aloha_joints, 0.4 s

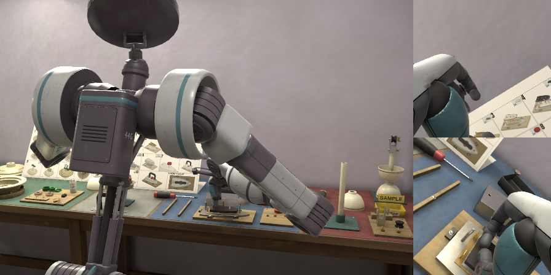R joints 54 37 -56 116 25 -74 43, 626 -50 37, -1 0 -100, 95 32 -1, 0, tips 23 47 133, 28 69 136, 9 54 81. L joints 68 44 -32 106 26 -76 40, 844 301 343, 36 4 -93, -93 -10 -36, 39, tips 22 -17 145, 22 -99 147, 9 -54 92. Torso joints 505. Base. Camera -988 -625 677, 92 35 -20, 35 -93 0
[1.188, 0.761, -0.564, 1.847, 0.453, -1.333, 0.700, 0.33, 0.022, -0.017, 0.145, 0.022, -0.099, 0.147, 0.009, -0.054, 0.092, 0.940, 0.648, -0.976, 2.022, 0.442, -1.299, 0.758, 0.00, 0.023, 0.047, 0.133, 0.028, 0.069, 0.136, 0.009, 0.054, 0.081, 0.505, 0.000, 0.000, 0.000]

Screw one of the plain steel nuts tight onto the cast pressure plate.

[1.190, 0.759, -0.566, 1.848, 0.449, -1.337, 0.701, 0.33, 0.022, -0.018, 0.146, 0.022, -0.098, 0.147, 0.009, -0.054, 0.092, 0.881, 0.502, -0.943, 2.022, 0.134, -1.675, 1.188, 0.00, 0.023, 0.046, 0.133, 0.028, 0.070, 0.136, 0.009, 0.054, 0.083, 0.505, 0.000, 0.000, 0.000]
